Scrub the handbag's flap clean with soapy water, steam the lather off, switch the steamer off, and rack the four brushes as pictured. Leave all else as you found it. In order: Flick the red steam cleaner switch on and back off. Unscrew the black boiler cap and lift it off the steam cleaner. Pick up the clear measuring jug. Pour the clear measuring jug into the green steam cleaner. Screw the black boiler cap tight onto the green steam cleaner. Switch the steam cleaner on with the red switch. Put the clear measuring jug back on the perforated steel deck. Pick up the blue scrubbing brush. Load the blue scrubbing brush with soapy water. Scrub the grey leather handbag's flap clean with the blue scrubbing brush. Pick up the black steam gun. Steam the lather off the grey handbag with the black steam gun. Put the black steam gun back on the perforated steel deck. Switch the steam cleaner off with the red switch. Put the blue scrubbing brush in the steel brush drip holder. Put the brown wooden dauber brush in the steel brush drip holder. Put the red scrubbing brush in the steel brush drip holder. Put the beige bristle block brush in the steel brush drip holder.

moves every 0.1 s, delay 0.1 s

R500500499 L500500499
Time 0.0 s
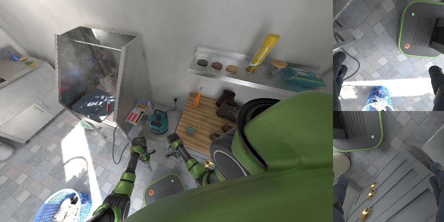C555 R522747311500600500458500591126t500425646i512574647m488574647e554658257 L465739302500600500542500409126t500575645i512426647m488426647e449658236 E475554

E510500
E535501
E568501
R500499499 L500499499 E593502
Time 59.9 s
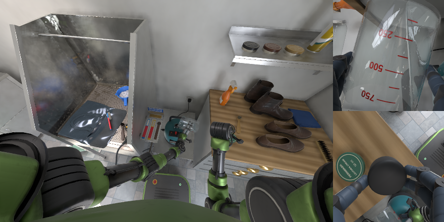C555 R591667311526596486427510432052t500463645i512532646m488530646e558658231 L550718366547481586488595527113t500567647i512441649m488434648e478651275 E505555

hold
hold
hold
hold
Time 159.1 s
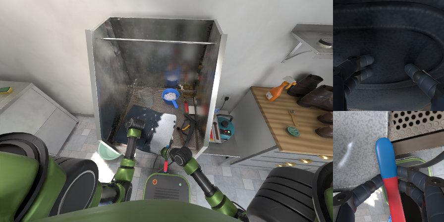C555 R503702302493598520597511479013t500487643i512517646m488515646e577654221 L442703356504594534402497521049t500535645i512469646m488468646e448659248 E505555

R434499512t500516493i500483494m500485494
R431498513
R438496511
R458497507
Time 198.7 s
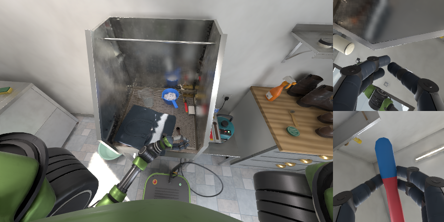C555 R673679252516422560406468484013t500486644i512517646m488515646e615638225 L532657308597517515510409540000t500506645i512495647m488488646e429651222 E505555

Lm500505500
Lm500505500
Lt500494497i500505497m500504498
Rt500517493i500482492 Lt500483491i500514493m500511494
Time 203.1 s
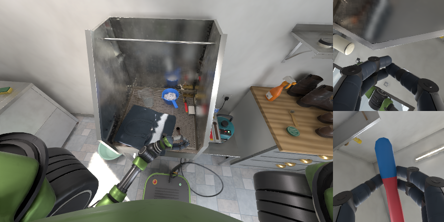C555 R673679252516422560406468484013t500486644i512517646m488515646e615638225 L532657308597517515510409540000t500504643i512496646m488494646e429651222 E505555

hold
hold
hold
hold
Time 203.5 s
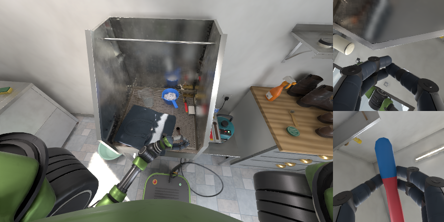C555 R673679252516422560406468484013t500486644i512517646m488515646e615638225 L532657308597517515510409540000t500504643i512496646m488494646e429651222 E505555

hold
hold
hold
hold
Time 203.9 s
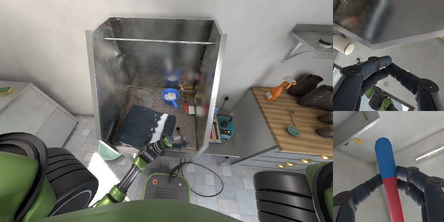C555 R673679252516422560406468484013t500486644i512517646m488515646e615638225 L532657308597517515510409540000t500504643i512496646m488494646e429651222 E505555

hold
hold
hold
hold
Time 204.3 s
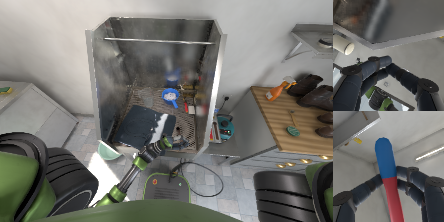C555 R673679252516422560406468484013t500486644i512517646m488515646e615638225 L532657308597517515510409540000t500504643i512496646m488494646e429651222 E505555

hold
hold
hold
hold
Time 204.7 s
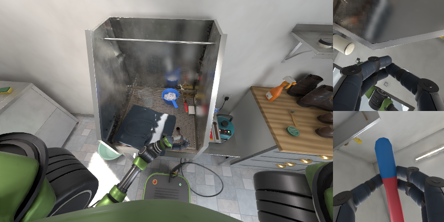C555 R673679252516422560406468484013t500486644i512517646m488515646e615638225 L532657308597517515510409540000t500504643i512496646m488494646e429651222 E505555

hold
hold
hold
hold
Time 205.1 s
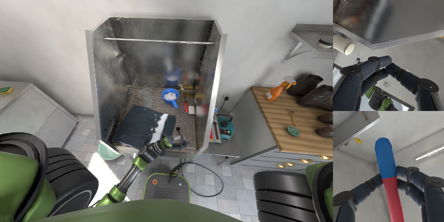C555 R673679252516422560406468484013t500486644i512517646m488515646e615638225 L532657308597517515510409540000t500504643i512496646m488494646e429651222 E505555

hold
hold
hold
hold
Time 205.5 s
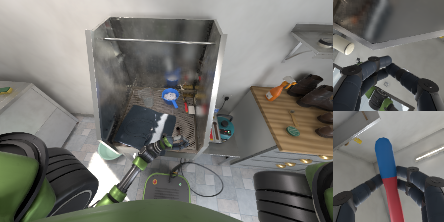C555 R673679252516422560406468484013t500486644i512517646m488515646e615638225 L532657308597517515510409540000t500504643i512496646m488494646e429651222 E505555

hold
hold
hold
hold
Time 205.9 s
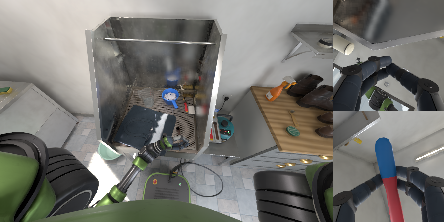C555 R673679252516422560406468484013t500486644i512517646m488515646e615638225 L532657308597517515510409540000t500504643i512496646m488494646e429651222 E505555

hold
hold
hold
hold
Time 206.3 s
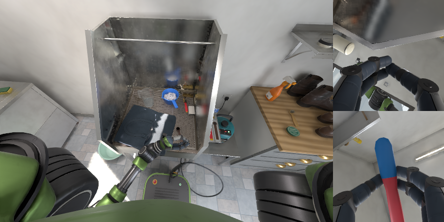C555 R673679252516422560406468484013t500486644i512517646m488515646e615638225 L532657308597517515510409540000t500504643i512496646m488494646e429651222 E505555

hold
hold
hold
hold
